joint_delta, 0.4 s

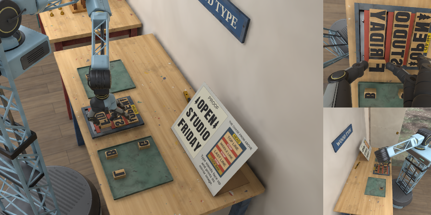R joints 0 95 -48 135 125 73 -108, 260 -281 941, 9 7 -99, 79 -61 3, 47, tips 0 -37 176, 30 110 168, 0 34 178, -30 111 167. Torso joints 860. Base. Camera -603 -1002 2139, 64 31 -71, 49 -87 5

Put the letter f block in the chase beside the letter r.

R502506507493508497499485t500503500i500500500m500495499r500500500 B500500500
